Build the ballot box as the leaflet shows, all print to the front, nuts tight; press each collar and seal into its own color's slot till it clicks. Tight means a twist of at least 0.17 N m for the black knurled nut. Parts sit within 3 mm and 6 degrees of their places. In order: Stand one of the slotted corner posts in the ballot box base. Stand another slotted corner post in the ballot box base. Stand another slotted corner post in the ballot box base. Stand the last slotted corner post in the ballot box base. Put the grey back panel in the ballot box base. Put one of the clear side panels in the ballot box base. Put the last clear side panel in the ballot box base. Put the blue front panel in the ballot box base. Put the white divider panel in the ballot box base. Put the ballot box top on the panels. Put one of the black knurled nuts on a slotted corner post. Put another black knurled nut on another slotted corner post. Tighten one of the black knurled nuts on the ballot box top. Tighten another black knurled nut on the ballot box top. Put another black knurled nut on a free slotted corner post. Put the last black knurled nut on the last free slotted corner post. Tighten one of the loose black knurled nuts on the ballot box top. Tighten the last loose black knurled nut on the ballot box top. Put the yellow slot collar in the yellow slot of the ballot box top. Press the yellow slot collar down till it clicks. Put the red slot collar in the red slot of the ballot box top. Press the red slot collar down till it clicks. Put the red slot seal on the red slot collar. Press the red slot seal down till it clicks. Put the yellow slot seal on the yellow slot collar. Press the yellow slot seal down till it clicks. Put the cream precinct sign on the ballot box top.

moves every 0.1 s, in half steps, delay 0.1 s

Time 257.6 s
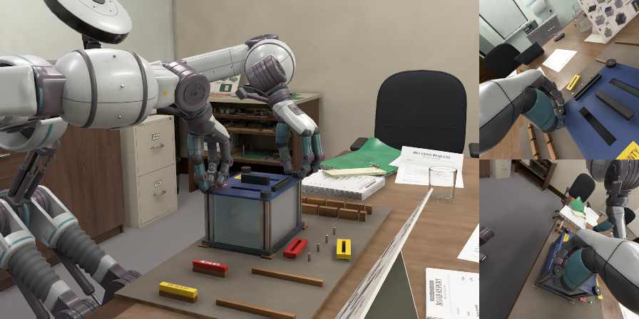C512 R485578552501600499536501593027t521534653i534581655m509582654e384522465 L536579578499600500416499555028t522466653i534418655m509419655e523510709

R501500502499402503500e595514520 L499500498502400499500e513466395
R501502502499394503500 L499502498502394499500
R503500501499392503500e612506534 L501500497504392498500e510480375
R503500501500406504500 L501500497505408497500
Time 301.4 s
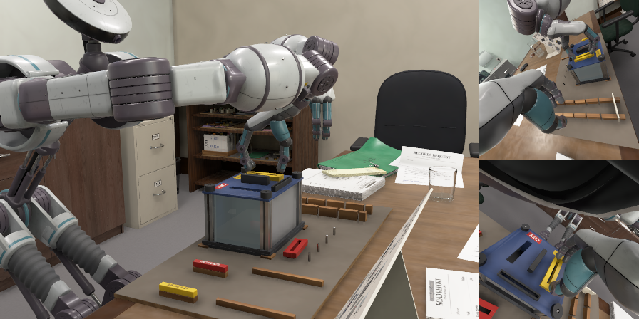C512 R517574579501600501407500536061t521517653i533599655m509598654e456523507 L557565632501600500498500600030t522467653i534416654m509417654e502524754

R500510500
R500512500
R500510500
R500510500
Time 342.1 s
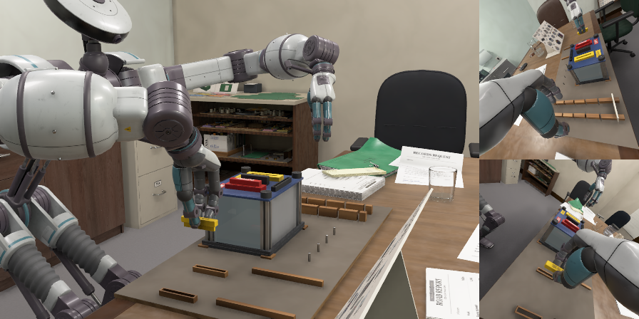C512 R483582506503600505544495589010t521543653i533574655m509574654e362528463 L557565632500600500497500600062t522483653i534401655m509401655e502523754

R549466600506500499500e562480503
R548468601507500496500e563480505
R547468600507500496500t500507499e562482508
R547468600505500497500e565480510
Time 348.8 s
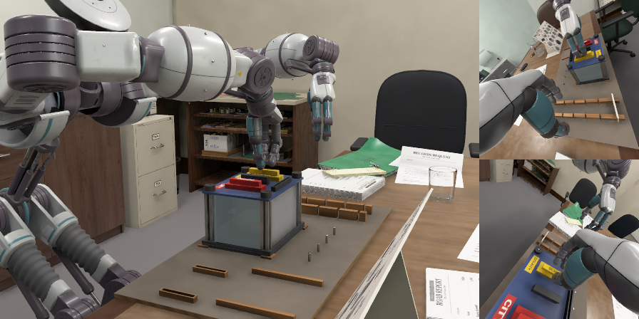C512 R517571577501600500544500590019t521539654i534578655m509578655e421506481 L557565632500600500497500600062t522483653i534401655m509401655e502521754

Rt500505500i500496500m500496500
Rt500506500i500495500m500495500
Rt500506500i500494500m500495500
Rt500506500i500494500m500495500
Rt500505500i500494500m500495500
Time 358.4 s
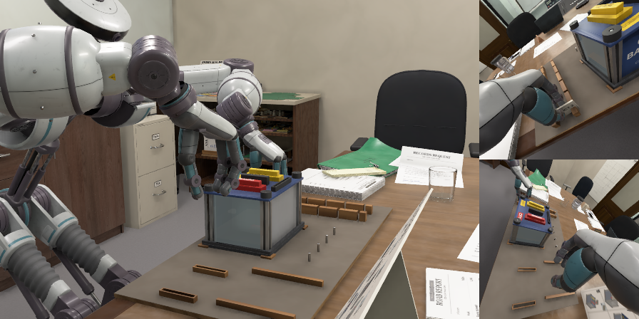C512 R489565494500600500581500558030t521532654i534583654m509583655e358516464 L521606631499600501411499546002t521452654i534430655m509431655e500532758

L500494500t500496499i500501500m500502499
L500480500t501492497i499501499m500503498
L500462500e496482502
L500450500i499502499e496478504
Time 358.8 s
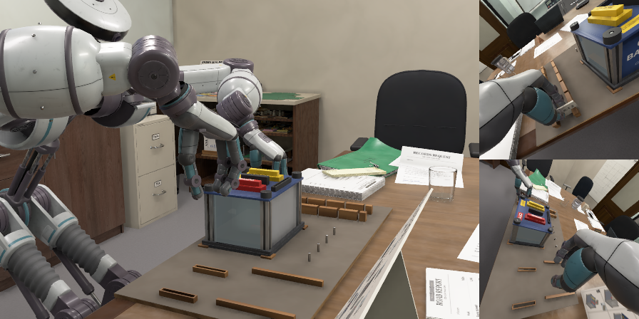C512 R489565494500600500581500558030t521532654i534583654m509583655e358516464 L521604631499600501411499546001t522452654i534431655m509431655e499531758

L500436500t500493498i500503499m499504499e495474507
L500420500500498500500e492476506
L502400499e493470508
R500500500 L499392498500500500500e494466505
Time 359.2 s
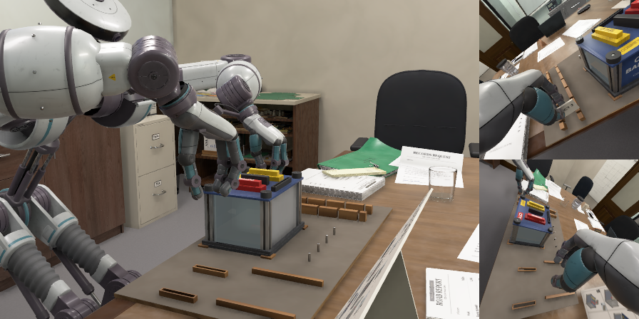C512 R489565494500600500581500558030t521532654i534583654m509583655e358516464 L521589631500600500411500545000t522451653i534430655m509432655e498525759

L500396478e513456480
L502414445497500499500e536450447
L506438412e560448413
L508460394e568446393
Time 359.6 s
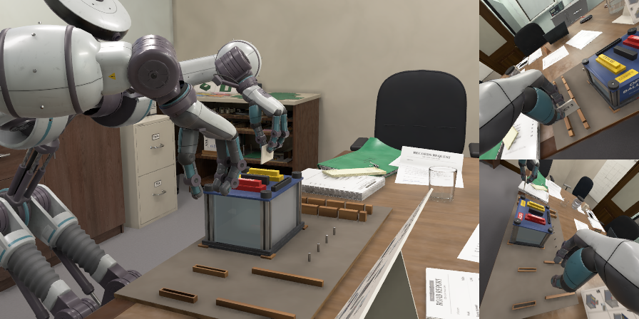C512 R488565494500600500581500558030t521532654i534583654m509583655e358516464 L521570624500600499411501545000t522451653i534430655m509432655e503516751

L509474386e568454384
L506480386499500498500e560458381
L504484386e552464383
L506486386497500499500e544470380
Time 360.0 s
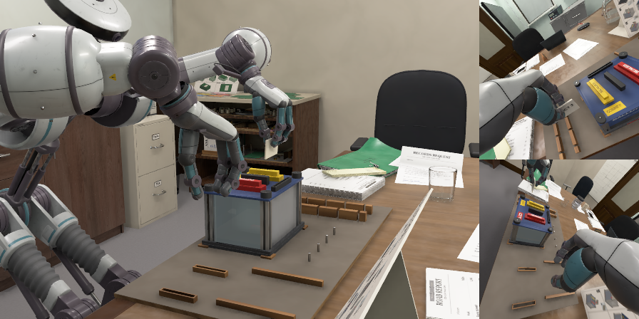C512 R489565494500600500581500558030t521532654i534583654m509583655e358516464 L522564601500600499411501545000t522451653i534430655m509432655e516507726

L506486386497500499500e537476386
L506488386496500497500e530478389
L507490387e524482386
L507496387e520488392
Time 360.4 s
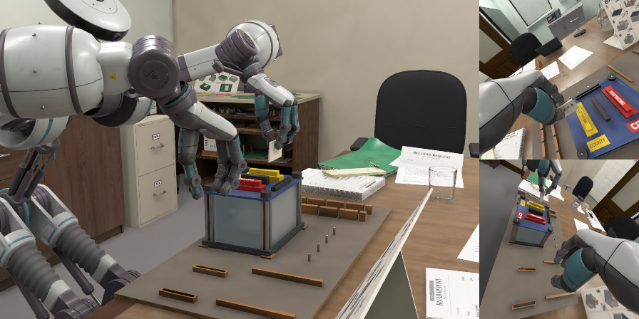C512 R489565494500600500581500558030t521532654i534583654m509583655e358516464 L524562578501600498411502545000t522451653i534430655m509432655e523502703

L506508399497500499500e516498401
L505524420e512506425
L504532449496500497500
L502532477
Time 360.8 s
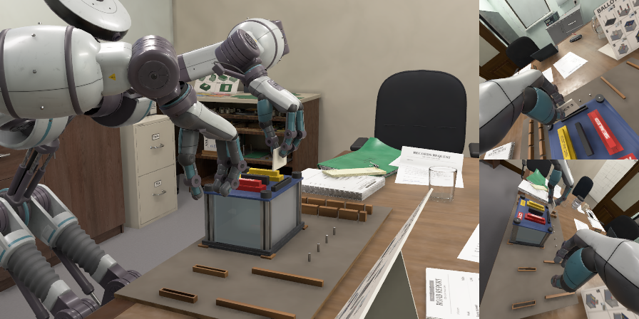C512 R489565493500600500581500558030t521532654i534583654m509583655e358516464 L525563560500600498411501545000t522451653i534430655m509432655e525502688

L502522495
hold
hold
hold
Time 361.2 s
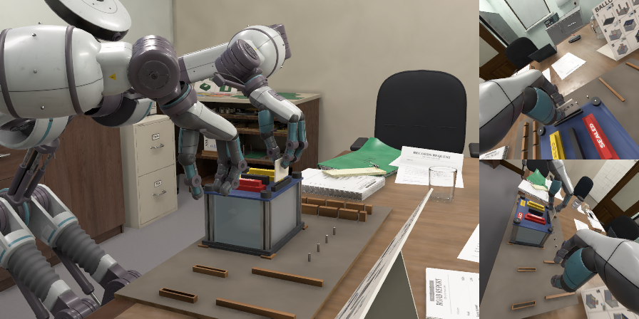C512 R489565494500600500581500558030t521532654i534583654m509583655e358516464 L525568557502600496411503545000t522451653i534430655m509432655e526504685

Lt501494498i499504498
hold
Li499504499
Li499503499
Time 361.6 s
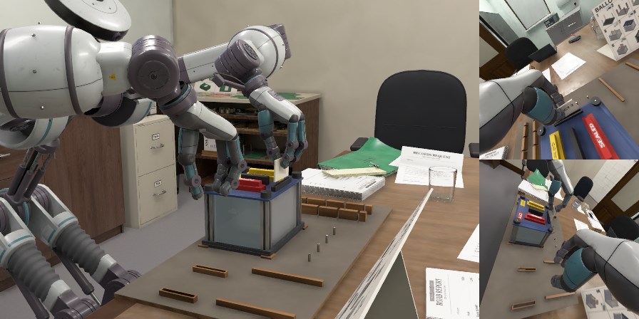C512 R489565494500600500581500558030t521532654i534583654m509583655e358516464 L525568557502600496411503545000t522452653i534431654m509432655e526504685

hold
hold
hold
hold
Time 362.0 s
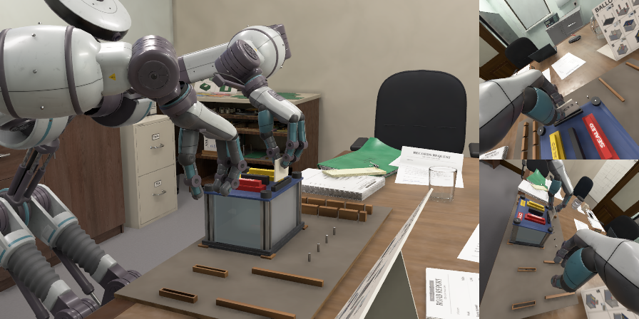C512 R489565494500600500581500558030t521532654i534583654m509583655e358516464 L525568557502600496411503545000t522452653i533431654m509432655e526504685

hold
L500504500502506499500
L499508498504510498500
L500508500502510499500
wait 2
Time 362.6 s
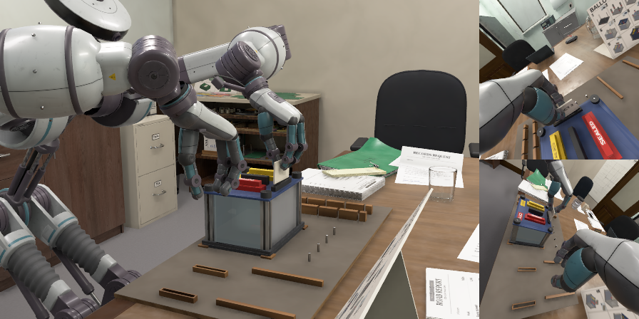C512 R489565494500600500581500558030t521532654i534583654m509583655e358516464 L525569557502600497413503550000t522452653i533431654m509432655e526505686

hold
hold
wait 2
L500504500502500499500
L500506500
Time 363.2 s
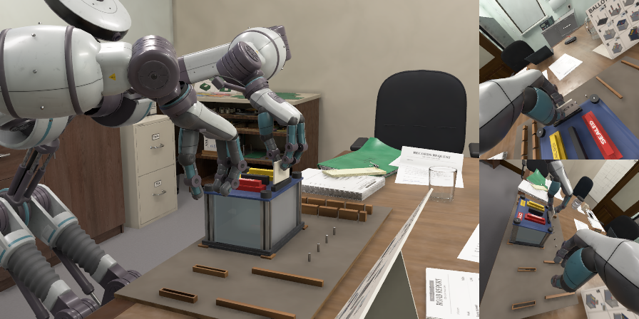C512 R489565494500600500581500558030t521532654i534583654m509583655e358516464 L525569557502600497413503550000t522452653i533431654m509432655e526505686

L500506500
L501502502
L502504504
R500500500 L501506502
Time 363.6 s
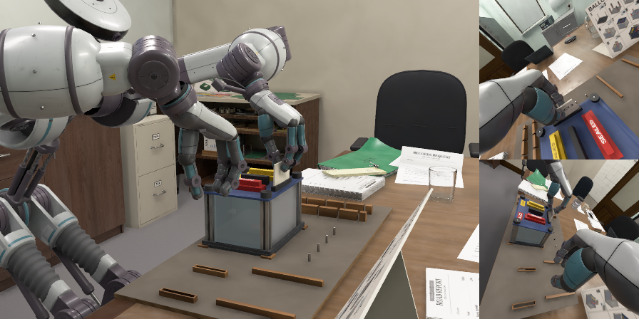C512 R489565494500600500581500558030t521532654i534583654m509583655e358516464 L525570558503600498413503550000t522452653i533431654m509432655e526506686

L499508498504498498500
L498508496505498497500
L497510495505500497500
L498512496
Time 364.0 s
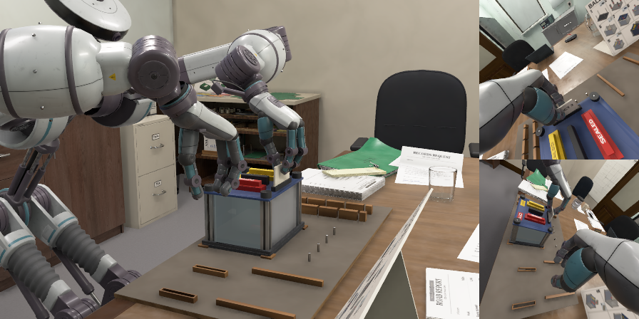C512 R489565493500600500581500558030t521532654i534583654m509583655e358516464 L525572557504600501413503549000t522452653i533431654m509432655e526506683

hold
hold
hold
hold
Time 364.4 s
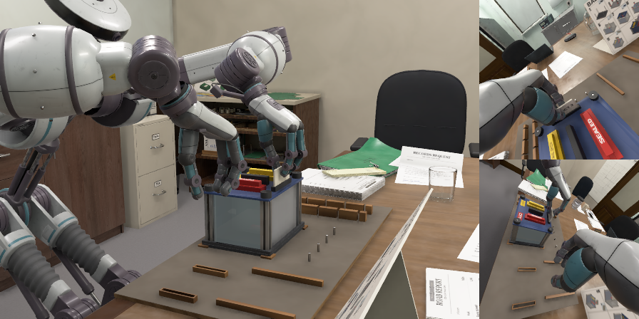C512 R489565494500600500581500558030t521532654i534583654m509583655e358516464 L525573557504600501413503550000t522452653i533431654m509432655e526506683

hold
Lt501497499i500502499m500502499
Lt501500500i500501500m500501500
Lt500501500i500499500m500499500
hold
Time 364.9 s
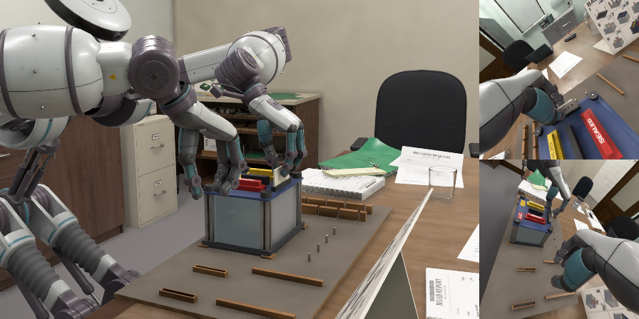C512 R489565494500600500581500558030t521532654i534583654m509583655e358516464 L525573557504600501413503550002t522453654i533430654m509432655e526506683

Lt500501500i500498500m500498500
Li500498500m500498500
Lt500505500i500495500m500495500
Lt500507500i500493500m500492500
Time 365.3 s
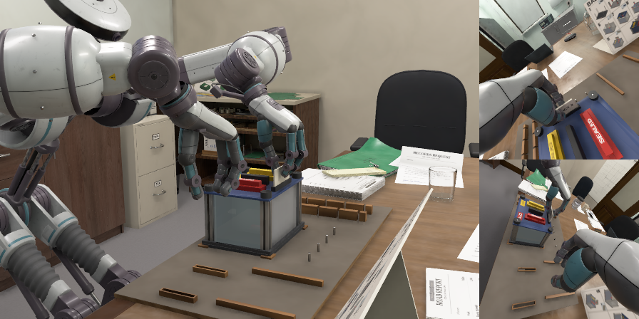C512 R489565494500600500581500558030t521532654i534583654m509583655e358516464 L525573557504600501413503550006t522455654i533428654m509429655e526506683

Lm500494500
Li500498501
hold
Li500501500
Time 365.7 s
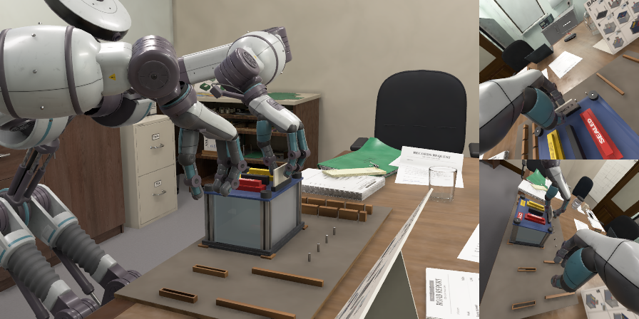C512 R489565494500600500581500558030t521532654i534583654m509583655e358516464 L525573557504600501413503550018t522461654i533422655m509423655e526506683

hold
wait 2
L500488500e496486502
L500472500
L500454500
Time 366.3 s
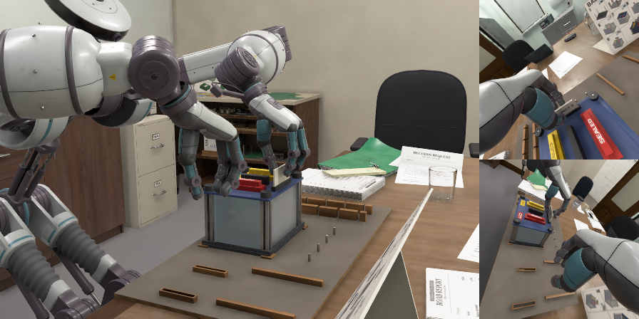C512 R489565494500600500581500558030t521532654i534583654m509583655e358516464 L525571557504600501413503550017t522461654i533423654m509423655e526504683

L503444505
L513438527501498502500e489470532
L527438551500496504500e487472560
L540452576498494505500
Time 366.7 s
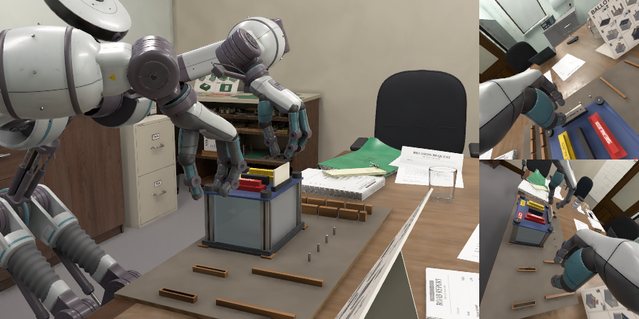C512 R489565493500600500581500558030t521532654i534583654m509583655e358516464 L527561560503600501413502549017t522461654i533423655m509423655e525500686

L543470588498494505500
L542488584500496504500
L535492567502496504500e488510571
L524496544e489500546
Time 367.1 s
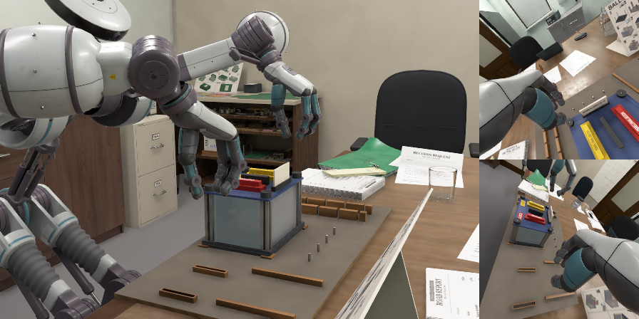C512 R489565494500600500581500558030t521532654i534583654m509583655e358516464 L536555578500600500411500546017t522461654i533423655m509423655e522501706

L513496527
L505498511500500500500
hold
hold
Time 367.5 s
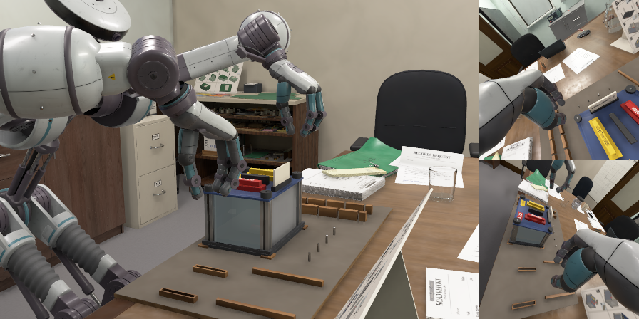C512 R489565494500600500581500558030t521532654i534583654m509583655e358516464 L537554582500600500411500545017t522461654i533423655m509423655e521501710

hold
L500500500
hold
hold
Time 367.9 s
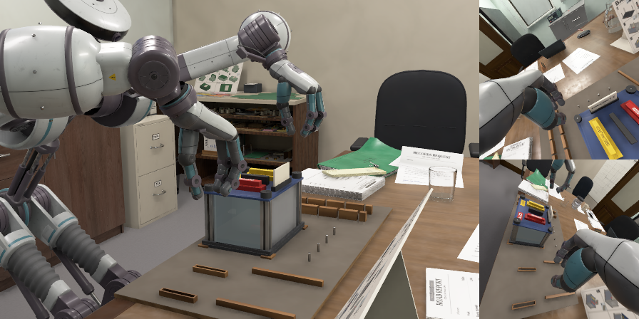C512 R489565494500600500581500558030t521532654i534583654m509583655e358516464 L537554582500600500411499545017t522461654i533423655m509423655e521501710

hold
hold
hold
hold
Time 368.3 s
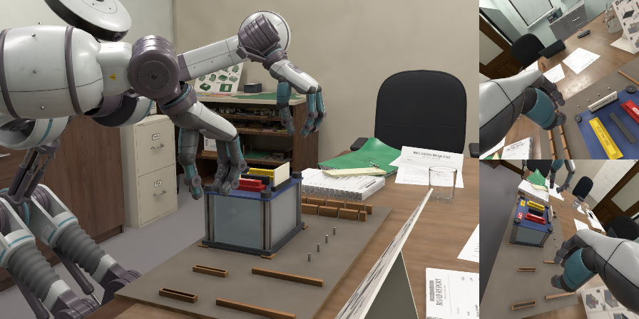C512 R489565494500600500581500558030t521532654i534583654m509583655e358516464 L537554582500600500411499545017t522461654i533423655m509423655e521501710

done
